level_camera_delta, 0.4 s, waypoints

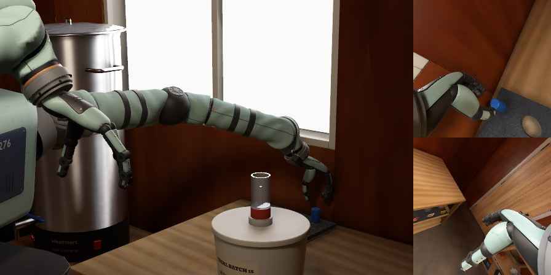R -154 253 835, 0 100 0, 92 0 -40, 81, tips 13 -10 103, 18 89 104, 3 90 105. L 274 552 1599, 0 100 0, -93 0 -38, 38, tips 13 -14 104, 17 -64 106, 3 -65 105. Base. Camera 638, 0 24 97, 100 2 0

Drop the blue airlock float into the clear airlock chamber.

R500500500500500500500 L500523499500500500490t501490498i500507498m500503499 B500500500
